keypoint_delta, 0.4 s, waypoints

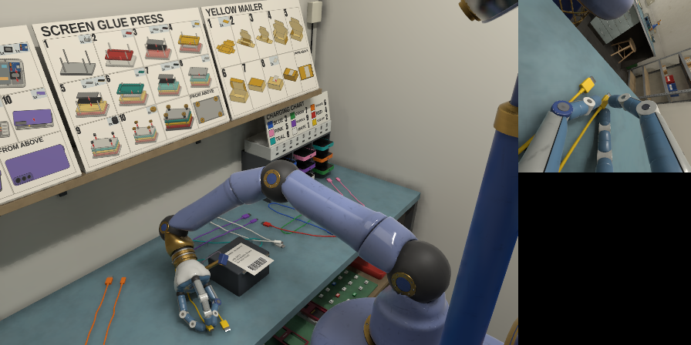R -119 739 716, 40 47 -79, -67 -44 -60, 13, tips 0 -14 147, 13 7 145, -13 7 147. Base. Camera 759, 0 45 89, 100 0 0

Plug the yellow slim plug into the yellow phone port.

R500490500491495492508506508t500506498i496497498m506495496 B500500500
